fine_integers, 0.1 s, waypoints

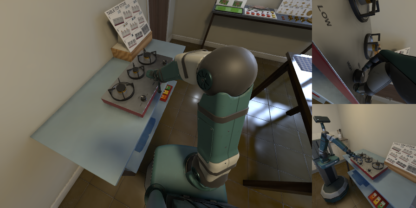R 583 269 102, 60 -23 -77, 36 93 0, 25, tips 15 19 124, 15 75 125, 6 43 74. Base. Camera 9 183 658, 54 8 -84, 14 -99 0
58294,26856,10230,4449,24151,-1577,2520,1498,1887,12408,1529,7475,12522,645,4339,7417,0,0,0

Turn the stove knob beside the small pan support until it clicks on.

58299,26821,10236,4442,24190,-1546,1951,1498,2487,12408,1528,6975,12522,645,4342,7430,-16,0,8
